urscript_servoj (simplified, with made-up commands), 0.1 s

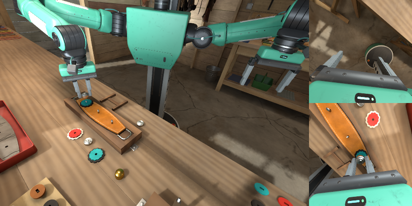R joints 106 40 -106 108 -80 81 -159, 550 -164 98, -1 0 -100, 70 -71 0, 28. L joints 6 106 8 118 110 -94 29, 414 474 216, 0 0 -100, 0 -100 0, 110. Torso joints 569. Base. Camera 938 207 430, -78 -16 -60, -27 96 8
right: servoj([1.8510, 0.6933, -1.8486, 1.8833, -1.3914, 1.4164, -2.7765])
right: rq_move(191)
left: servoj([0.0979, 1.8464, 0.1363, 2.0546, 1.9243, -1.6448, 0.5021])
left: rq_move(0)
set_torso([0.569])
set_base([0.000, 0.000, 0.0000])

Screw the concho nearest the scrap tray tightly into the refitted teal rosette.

right: servoj([1.8398, 0.6986, -1.8491, 1.8887, -1.4028, 1.4132, -2.8356])
right: rq_move(254)
left: servoj([0.0969, 1.8470, 0.1372, 2.0545, 1.9248, -1.6444, 0.5022])
set_base([0.000, 0.000, 0.0003])
